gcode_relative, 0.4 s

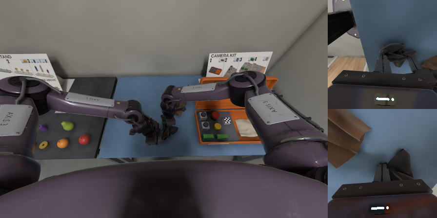R 450 -46 14, 0 0 -100, -95 -31 0, 1. L 329 13 74, -3 -31 -95, 100 -10 0, 2. Base. Head -3 58. Camera 124 -3 729, 52 -3 -85, -5 -100 0

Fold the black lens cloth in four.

T1 G91 G1 X0.2 Y-0.3 Z3.5 A0.0 B0.2 C0.0 S3.2
T2 G91 G1 X-0.2 Y1.5 Z0.8 A0.2 B0.0 C-0.2 S3.5
